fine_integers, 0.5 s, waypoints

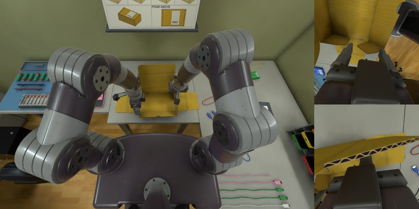R 419 -106 877, 27 0 -96, 3 -100 1, 0. L 328 105 876, 1 0 -100, -100 -4 -1, 80. Base. Head 0 63. Camera 2 0 1535, 45 0 -89, 0 -100 0
41857,-10617,87680,31106,516,4285,0,32757,10511,87645,-22659,21734,-83,8001,0,0,0,17,11002

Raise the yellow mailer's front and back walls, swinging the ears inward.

41962,-10666,86859,31126,528,4142,0,37543,10672,87635,-22655,21717,-85,7984,-1,-2,-2,36,10983
